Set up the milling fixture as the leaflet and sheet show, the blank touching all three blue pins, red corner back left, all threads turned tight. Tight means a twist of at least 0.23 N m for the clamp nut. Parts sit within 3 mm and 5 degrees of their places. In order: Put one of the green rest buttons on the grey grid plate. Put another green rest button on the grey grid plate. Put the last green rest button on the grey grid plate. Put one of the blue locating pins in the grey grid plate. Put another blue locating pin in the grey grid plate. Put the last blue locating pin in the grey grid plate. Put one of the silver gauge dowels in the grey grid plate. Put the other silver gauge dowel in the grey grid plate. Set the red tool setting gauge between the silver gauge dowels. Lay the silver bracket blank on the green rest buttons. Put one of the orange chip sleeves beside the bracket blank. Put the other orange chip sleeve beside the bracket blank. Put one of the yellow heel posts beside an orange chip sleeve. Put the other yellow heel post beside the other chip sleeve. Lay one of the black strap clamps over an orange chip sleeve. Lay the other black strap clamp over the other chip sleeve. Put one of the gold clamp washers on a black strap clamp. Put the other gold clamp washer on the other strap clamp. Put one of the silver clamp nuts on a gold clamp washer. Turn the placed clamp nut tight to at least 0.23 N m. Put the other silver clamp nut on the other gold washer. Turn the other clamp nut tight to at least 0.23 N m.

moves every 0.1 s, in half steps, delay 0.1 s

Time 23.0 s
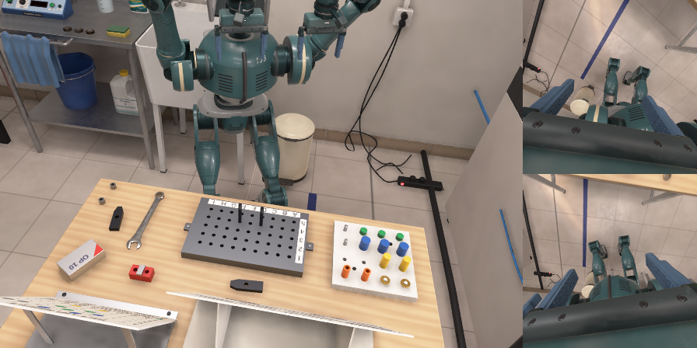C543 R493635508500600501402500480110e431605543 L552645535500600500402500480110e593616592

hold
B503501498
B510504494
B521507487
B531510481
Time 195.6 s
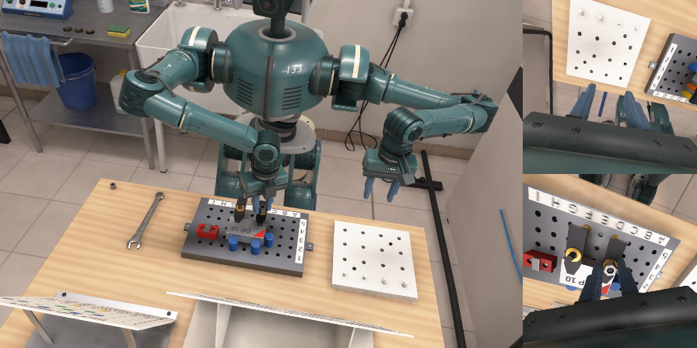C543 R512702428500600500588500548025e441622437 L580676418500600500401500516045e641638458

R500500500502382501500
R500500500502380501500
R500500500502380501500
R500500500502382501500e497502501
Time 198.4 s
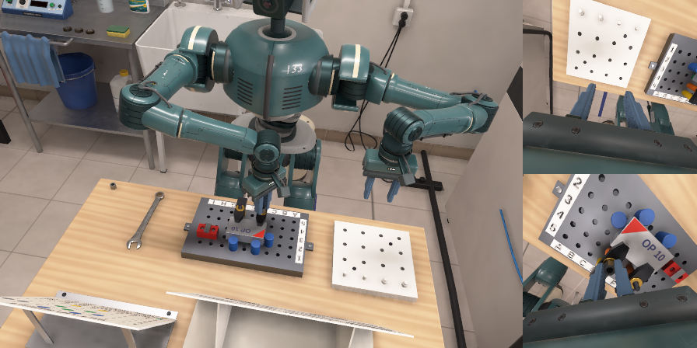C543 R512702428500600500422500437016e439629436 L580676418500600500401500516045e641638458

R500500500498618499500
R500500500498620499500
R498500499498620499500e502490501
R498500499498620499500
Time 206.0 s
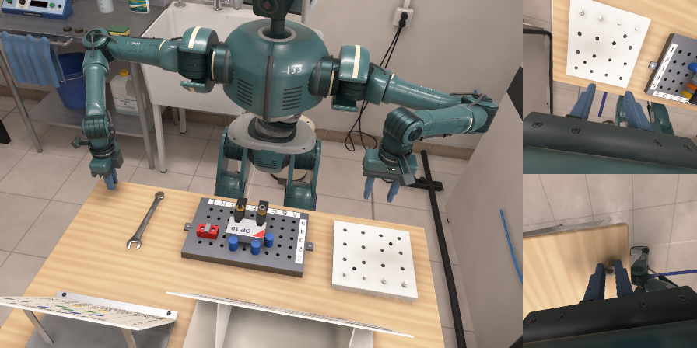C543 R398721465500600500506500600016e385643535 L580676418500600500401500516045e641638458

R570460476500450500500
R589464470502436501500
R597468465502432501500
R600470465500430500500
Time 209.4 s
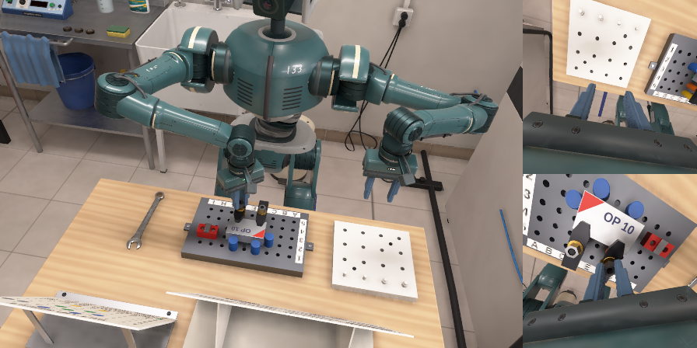C543 R497701430500600500405500468016e425626442 L580676418500600500401500516045e641638458

R500502500498618499500
R500502500498620499500e502490501
R500502500498620499500
R500502500498620499500
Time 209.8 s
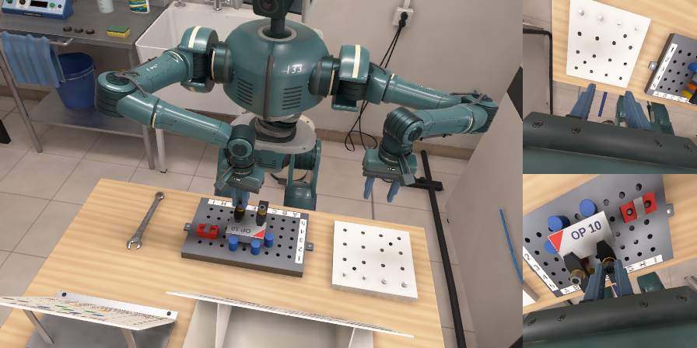C543 R497701430500600500409500542016e425625442 L580676418500600500401500516045e641638458

R500502500498618499500
R500502500498618499500
R500502500498620499500e502490501
R500500500498618499500
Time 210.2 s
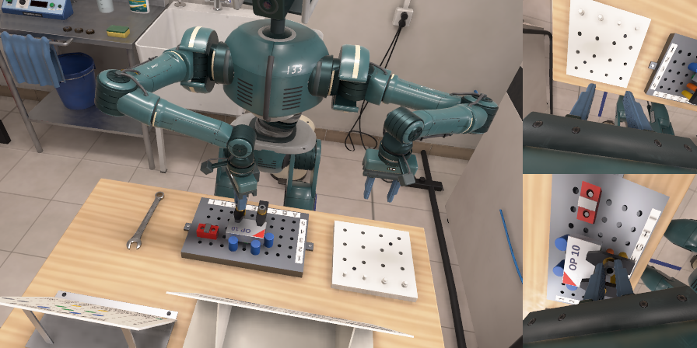C543 R497701430500600500485500599016e426624442 L580676418500600500401500516045e641638458

R500500500498616499500
R500500500498618499500
R500500500498620499500
R500500500497618501500e504486501
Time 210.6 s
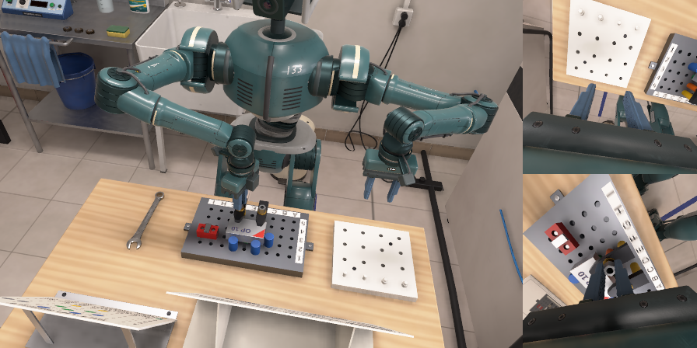C543 R497701430500600501557500582016e426623442 L580676418500600500401500516045e641639458

R500500500497620501500
R500500500497618501500
R498500499497618501500
R498500499497620501500e504488501
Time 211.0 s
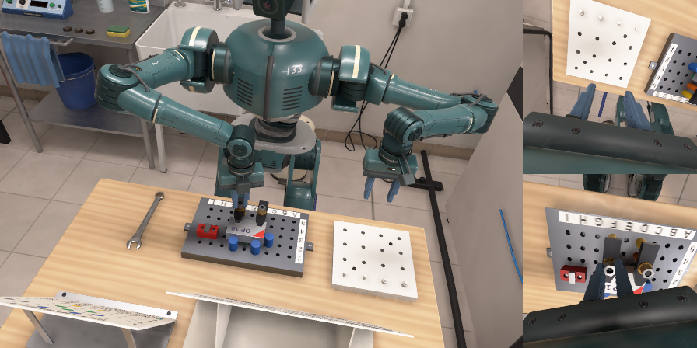C543 R497701430500600500600500499016e427621442 L580676418500600500401500516045e641639458

R498500499498620499500
R498500499498618499500
R498500499498620499500e506486502
R498500499498610499500
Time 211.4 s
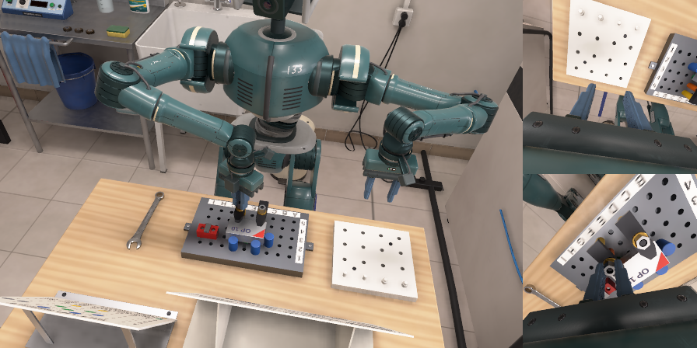C543 R497701430500600500563500422016e427619443 L580676418500600500401500516045e641638458

R498500499497570501500
hold
hold
hold
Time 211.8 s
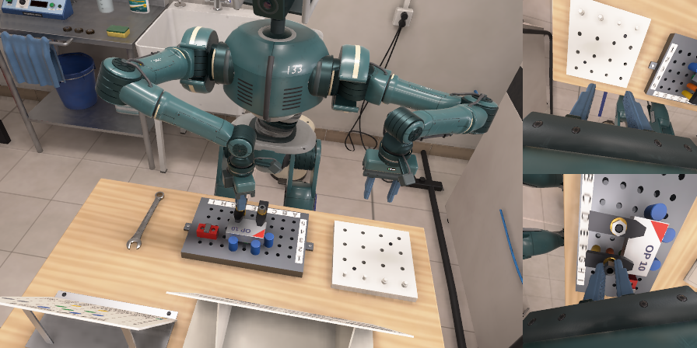C543 R497701430500600500525500403016e428617443 L580676418500600500401500516045e641638458

R498500499500500500510
R498500499500500500509
hold
hold
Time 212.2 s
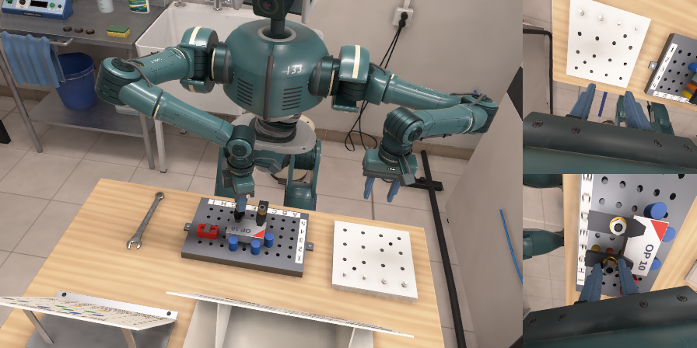C543 R497701430500600500525500403025e428618443 L580676418500600500401500516045e641638458

R502500501500474500500
R502500501500428500500
R500500500502394501500
R500500500502384501500
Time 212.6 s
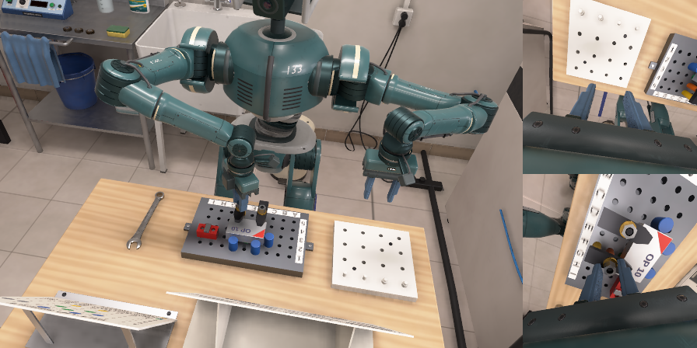C543 R497701430500600500556500417025e427618443 L580676418500600500401500516045e641638458

R500500500500382500500e497504501
R500500500500380500500
R498500499500380500500
R498500499502382501500
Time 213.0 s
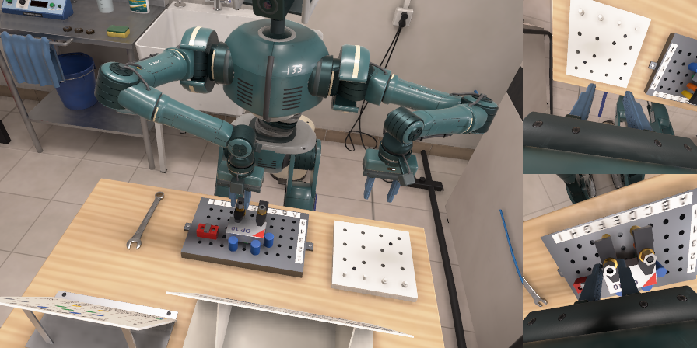C543 R497701430500600500599500490025e427620443 L580676418500600500401500516045e641639458

R500500500502382501500
R502500501500382500500e501506498
R500500500500382500500
R500500500500380500500
